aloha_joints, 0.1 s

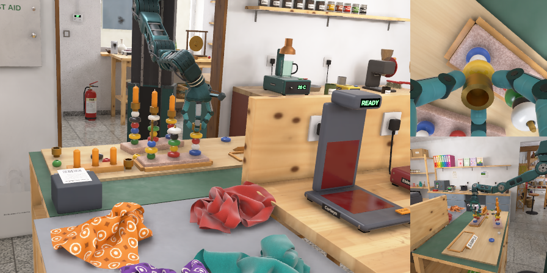R joints -26 57 39 40 -102 84, 549 301 151, 0 0 -100, 62 -79 0, 34, tips 0 -26 152, 22 13 152, -22 13 152. Torso joints 775. Base. Camera 2102 447 525, -96 -7 -26, -9 99 6
[-0.447, 0.991, 0.676, 0.695, -1.787, 1.468, 0.23, 0.000, -0.026, 0.152, 0.022, 0.013, 0.152, -0.022, 0.013, 0.152, 0.775, 0.000, 0.000, 0.000]

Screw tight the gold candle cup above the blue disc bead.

[-0.455, 1.087, 0.471, 0.655, -1.811, 1.257, 0.18, 0.000, -0.022, 0.152, 0.018, 0.011, 0.152, -0.019, 0.011, 0.152, 0.775, 0.000, 0.000, 0.000]
